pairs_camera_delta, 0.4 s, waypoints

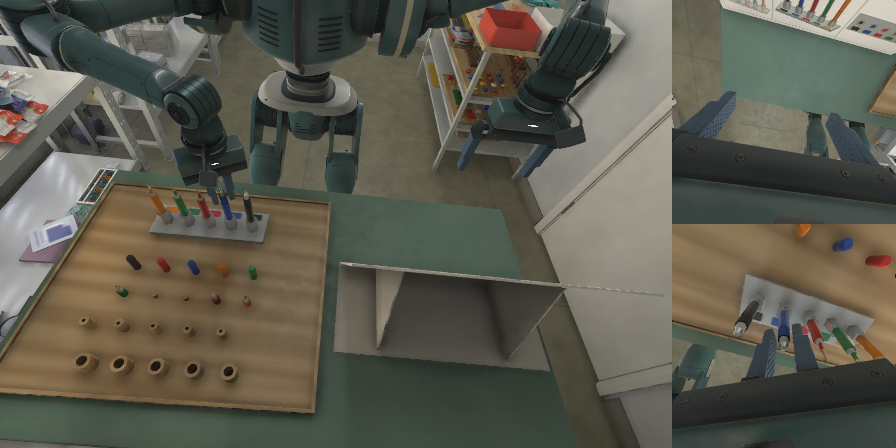R -228 -58 632, -9 58 81, -87 34 -34, 21. L 293 -106 580, -9 59 80, -99 -10 -3, 110. Base. Camera 1420, 9 -59 -80

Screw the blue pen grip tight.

R: position x=+0 y=+0 z=+0 rotation rx=+0.0 ry=+0.3 rz=+0.4 grip=-21 | base forward=+0 left=+0 turn_left=+0.0
